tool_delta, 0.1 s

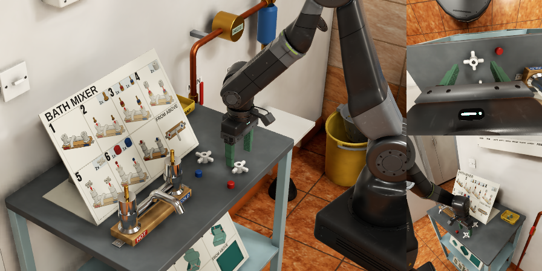R 92 990 1378, 0 100 -1, -58 0 -82, 75. Base. Camera 1046, 0 56 83, 100 0 0

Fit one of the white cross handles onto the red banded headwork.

R500498510500500500500 B500500500
